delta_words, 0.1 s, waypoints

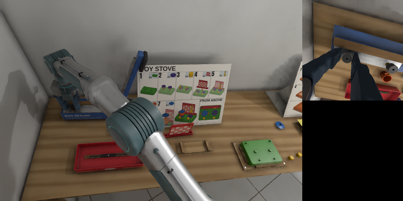R -271 668 476, 0 100 -1, 100 1 5, 31. Base. Camera 752, 7 78 63, 100 -9 0

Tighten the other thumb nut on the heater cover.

R left 1 up 1 ccw 3 close 16 B500501500
